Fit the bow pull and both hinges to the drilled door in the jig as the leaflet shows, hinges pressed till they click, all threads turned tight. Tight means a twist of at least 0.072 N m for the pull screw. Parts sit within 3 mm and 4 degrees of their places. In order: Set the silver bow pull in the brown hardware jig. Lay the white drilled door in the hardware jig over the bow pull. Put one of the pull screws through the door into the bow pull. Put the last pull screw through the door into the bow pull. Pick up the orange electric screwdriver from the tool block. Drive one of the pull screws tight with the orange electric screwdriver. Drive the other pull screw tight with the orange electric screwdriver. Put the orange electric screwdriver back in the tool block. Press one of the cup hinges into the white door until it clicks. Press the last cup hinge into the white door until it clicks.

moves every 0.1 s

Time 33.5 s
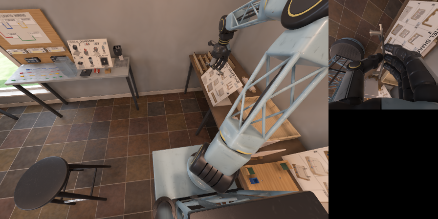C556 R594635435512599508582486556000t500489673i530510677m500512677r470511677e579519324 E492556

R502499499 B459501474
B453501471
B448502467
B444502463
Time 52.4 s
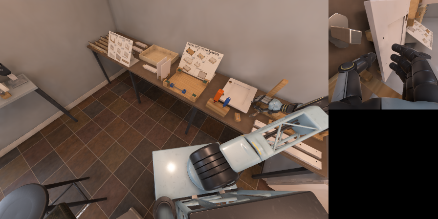C556 R705714409451554568469416544040t500467676i530531678m500531678r470531678e660604315 E492556

R494526509506501504500
R492519512505501503500
R490512513e503516502
R489506514501500501500
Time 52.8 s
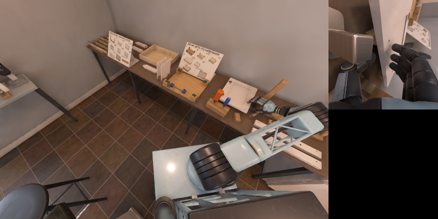C556 R703721414449549571472413540040t500467676i530531678m500531678r470531678e661615316 E492556

R488502515
R489501515
R491501512
R494500508
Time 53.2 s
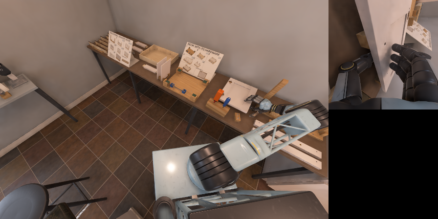C556 R698722420449548571472413540040t500467676i530531678m500531678r470531678e660615319 E492556

R496499506
R498499503
R499500501
Rt500502500i500498500m500498500r500499500
Rt500505500i500495500m500495500r500496500
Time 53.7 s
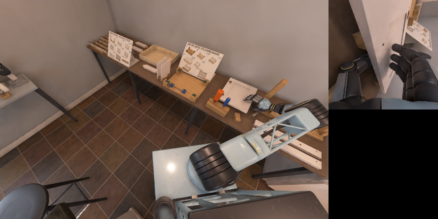C556 R697722421449549571472413540039t500468676i530530678m500530678r470530678e660615320 E492556

Rt500505500
Rt500505500i500495500m500495500r500496500
Rt500505500i500495500m500495500r500496500
Rt500505500i500495500m500495500r500496500
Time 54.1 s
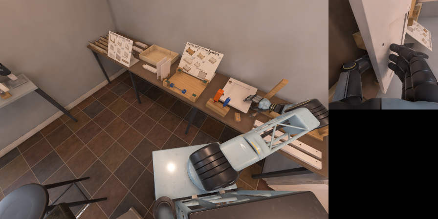C556 R697722421449549571472413540028t500473676i530524678m500525678r470526678e660615320 E492556

Rt500505500i500495500m500500499r500496500
Rt500499500i500500499m500501500r500499500
Rt500512496i500494498m500493498r500495499
Rt500523490i500487495m500485496r500488496
Rt500532484i500481493m500481493r500483493
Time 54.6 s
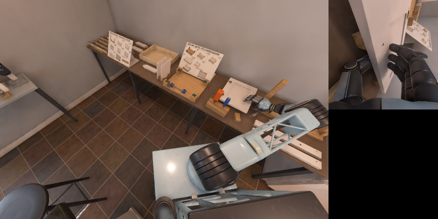C556 R697722421449548571473412539022t500478675i530523678m500523678r470524678e660615320 E492556

R500497499501500500500t500529486m500482494r500483494
R500494499501500500500i500481494m500481494r500483494
R500489500502500501500
R500484501503500502500
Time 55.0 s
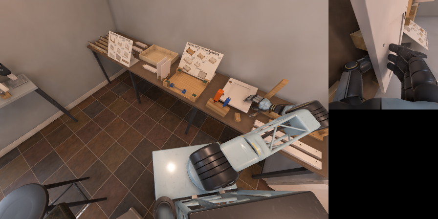C556 R697720421448544573475410536018t500480674i530521678m500521678r470521677e660616318 E492556

R499478501505500504500e503496491
R498472501507500505500e504495489
R497468503508500506500i500486494m500486495r500487496e505497489
R497465505509499507500
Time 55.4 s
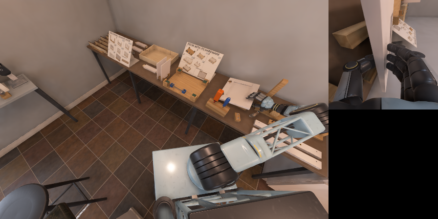C556 R696709422446533577481406527014t500481674i530517677m500518677r470520677e662614314 E492556

R495465505510499508500
R495466507511500508500i500489495r500485494
R493466508510501507500
R492466509509500506500t500523489m500486494r500484493e503497492
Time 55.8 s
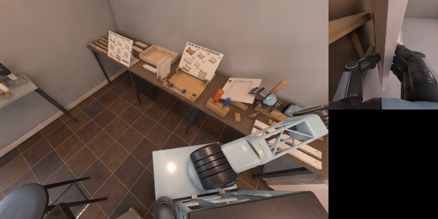C556 R694695425443517581490401514013t500483673i530517677m500519678r470521678e662613311 E492556

R492466510507500506500e502495495
R492467510506500505500
R492466511505500503500t500521491i500484494m500484493r500483493
R492465509504500502500
